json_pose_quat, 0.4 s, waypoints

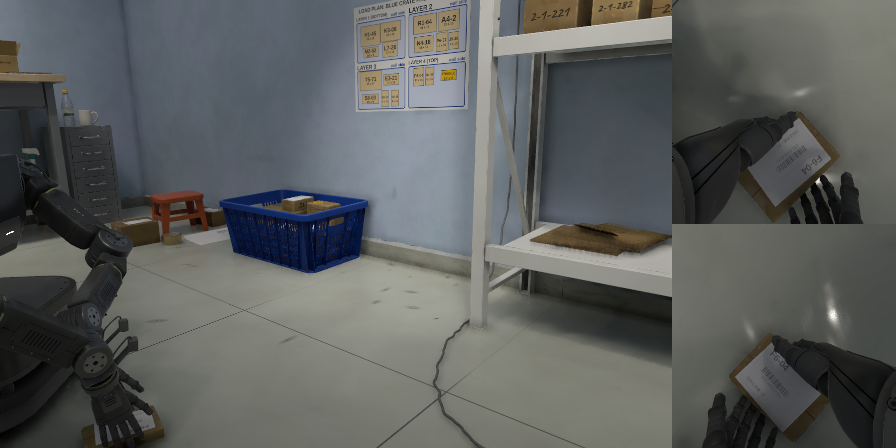R 434 -184 72, -28 75 -60, 45 -46 -77, 26, tips 58 74 73, 26 108 92, 4 116 98, -18 109 93, -38 90 82. L 427 -167 71, 50 -61 -61, 17 -62 76, 25, tips 58 -74 73, 27 -107 93, 5 -115 99, -17 -109 94, -38 -90 83. Base. Camera 857 -1139 673, 4 97 -22, 100 -5 -3
{"right": {"position": [0.434, -0.184, 0.072], "rotation": [0.445, -0.853, -0.271, 0.020], "gripper": 0.026, "thumb": [0.058, 0.074, 0.073], "index": [0.026, 0.108, 0.092], "middle": [0.004, 0.116, 0.098], "ring": [-0.018, 0.109, 0.093], "little": [-0.038, 0.090, 0.082]}, "left": {"position": [0.427, -0.167, 0.071], "rotation": [0.392, 0.878, 0.185, 0.203], "gripper": 0.025, "thumb": [0.058, -0.074, 0.073], "index": [0.027, -0.107, 0.093], "middle": [0.005, -0.115, 0.099], "ring": [-0.017, -0.109, 0.094], "little": [-0.038, -0.090, 0.083]}, "base": [0.000, 0.000, 0.000]}

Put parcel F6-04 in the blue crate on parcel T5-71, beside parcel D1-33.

{"right": {"position": [0.434, -0.181, 0.129], "rotation": [0.450, -0.851, -0.270, 0.020], "gripper": 0.022, "thumb": [0.058, 0.073, 0.073], "index": [0.026, 0.104, 0.095], "middle": [0.004, 0.112, 0.100], "ring": [-0.016, 0.104, 0.097]}, "left": {"position": [0.428, -0.170, 0.129], "rotation": [0.397, 0.875, 0.185, 0.205], "gripper": 0.009, "thumb": [0.057, -0.073, 0.073], "index": [0.026, -0.102, 0.096], "middle": [0.005, -0.111, 0.101], "ring": [-0.017, -0.103, 0.097], "little": [-0.038, -0.090, 0.082]}}
